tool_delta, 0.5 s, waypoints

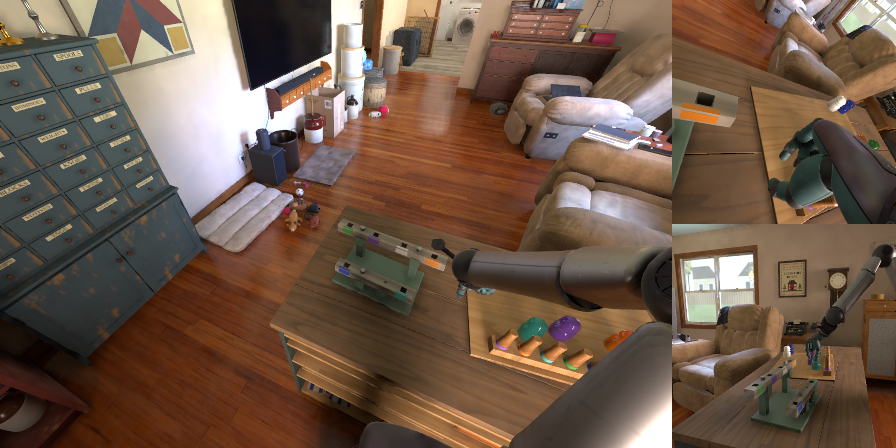R 370 653 412, 0 100 0, 84 0 55, 15, tips 16 25 125, 15 68 125, 6 43 74, -10 41 66, -21 39 60. Base. Camera 796, 0 69 73, 100 0 0

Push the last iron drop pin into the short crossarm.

R379576498500500497501t500500500i499500500m500500500r500500499l500500500 B500499500
